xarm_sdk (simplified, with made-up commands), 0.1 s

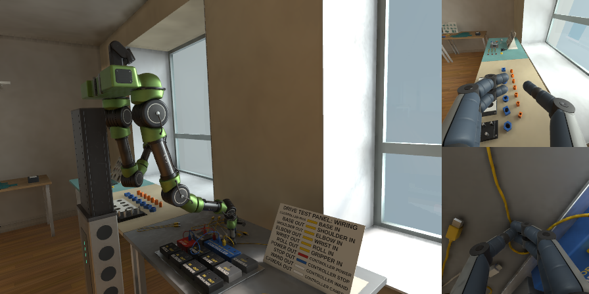R 546 -160 9, 0 0 -100, -84 -55 0, 0, tips 0 -4 145, 12 1 147, -12 1 147. L 466 639 502, 15 92 -35, 98 -19 -8, 24, tips 0 21 145, 12 -19 146, -12 -20 147. Base. Camera -365 -1282 719, 60 79 -11, 79 -61 -5
right.set_servo_cartesian([546.3, -160.3, 8.7, -179.9, -0.3, -56.8])
right.set_gripper_position(0)
right.move_thumb(0.0, -4.3, 145.1)
right.move_index(11.5, 0.8, 146.6)
right.move_middle(-11.5, 1.0, 146.5)
left.set_servo_cartesian([465.6, 638.8, 501.7, -167.9, -68.9, 67.6])
left.set_gripper_position(163)
left.move_thumb(0.0, 21.4, 145.2)
left.move_index(11.5, -19.4, 146.2)
left.move_middle(-11.5, -20.3, 146.9)
base.move(0.0, 0.0, 0.0)

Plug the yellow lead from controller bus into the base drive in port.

right.set_servo_cartesian([542.4, -153.7, 7.1, -180.0, 0.4, -56.2])
right.move_thumb(0.0, 10.8, 136.9)
right.move_index(11.5, -11.6, 140.3)
right.move_middle(-11.5, -11.4, 140.2)
left.set_servo_cartesian([465.9, 638.7, 501.6, -167.8, -68.9, 67.6])
